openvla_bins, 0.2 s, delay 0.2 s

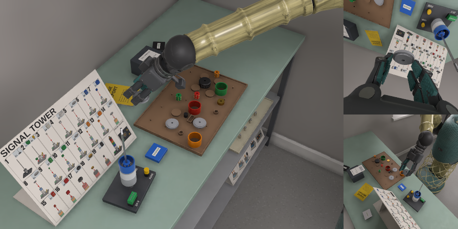R -100 -71 1146, -54 36 76, -43 66 -61, 49. Base. Camera 1122, 0 -68 -74

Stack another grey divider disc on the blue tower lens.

116 139 95 128 134 133 88 128 128 128
